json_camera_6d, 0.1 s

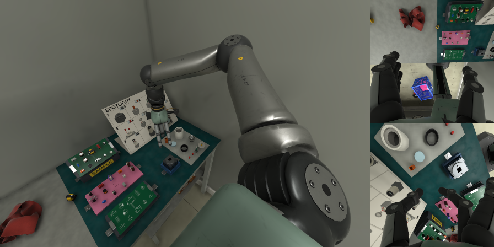R -123 44 712, 1 76 65, 30 62 -73, 31, tips 0 -28 145, 23 102 129, 0 21 147, -23 102 129. L -481 29 235, 0 76 65, 72 -45 53, 126, tips 0 76 145, 23 -74 147, 0 -74 147, -23 -74 147. Base. Head -44 41. Camera 679, 0 -76 -65
{"right": {"position": [-0.123, 0.044, 0.712], "rotation": [0.953, -0.201, 0.228, 0.304, 0.615, -0.727], "gripper": 0.031, "thumb": [0.000, -0.028, 0.145], "index": [0.023, 0.102, 0.129], "middle": [0.000, 0.021, 0.147], "ring": [-0.023, 0.102, 0.129]}, "left": {"position": [-0.481, 0.029, 0.235], "rotation": [-0.694, -0.471, 0.545, 0.720, -0.452, 0.527], "gripper": 0.126, "thumb": [0.000, 0.076, 0.145], "index": [0.023, -0.074, 0.147], "middle": [0.000, -0.074, 0.147], "ring": [-0.023, -0.074, 0.147]}, "base": [0.000, 0.000, 0.000], "head": [-0.768, 0.711]}

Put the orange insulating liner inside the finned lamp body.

{"right": {"position": [-0.124, 0.048, 0.758], "rotation": [0.904, -0.275, 0.328, 0.428, 0.585, -0.689], "gripper": 0.001, "thumb": [0.000, -0.019, 0.142], "index": [0.023, 0.101, 0.130], "middle": [0.000, 0.009, 0.142], "ring": [-0.023, 0.101, 0.131]}, "left": {"position": [-0.481, 0.029, 0.235], "rotation": [-0.694, -0.471, 0.544, 0.720, -0.453, 0.526], "gripper": 0.126, "thumb": [0.000, 0.076, 0.145], "index": [0.023, -0.074, 0.147], "middle": [0.000, -0.074, 0.147], "ring": [-0.023, -0.074, 0.147]}, "base": [0.000, 0.000, 0.000], "head": [-0.767, 0.711]}
